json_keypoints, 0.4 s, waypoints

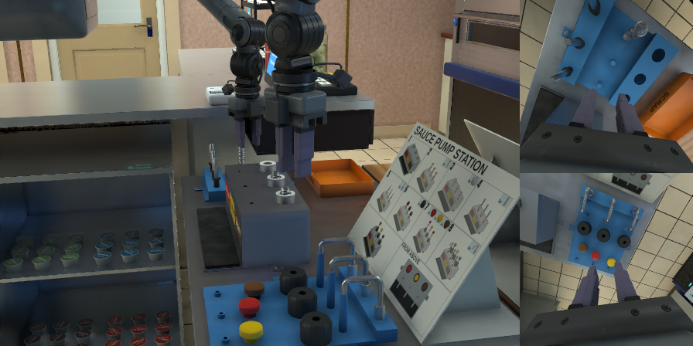R 415 -384 274, 0 0 -100, 49 -87 0, 29. L 436 290 138, 0 0 -100, 94 33 0, 35. Base. Camera 217 -1286 561, 15 94 -31, 99 -16 -2
{"right": {"points": [414.9, -384.0, 393.8, 403.1, -362.5, 273.8, 427.1, -404.9, 273.8]}, "left": {"points": [436.0, 290.1, 258.0, 461.5, 299.2, 137.9, 409.6, 281.0, 138.1]}, "base": [0.0, 0.0, 0.000]}

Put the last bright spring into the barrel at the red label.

{"right": {"points": [415.2, -384.1, 393.4, 403.4, -362.8, 273.4, 427.3, -405.2, 273.4]}, "left": {"points": [428.7, 404.1, 244.1, 447.7, 423.6, 124.0, 408.2, 385.2, 124.2]}, "base": [0.1, 0.0, 0.000]}
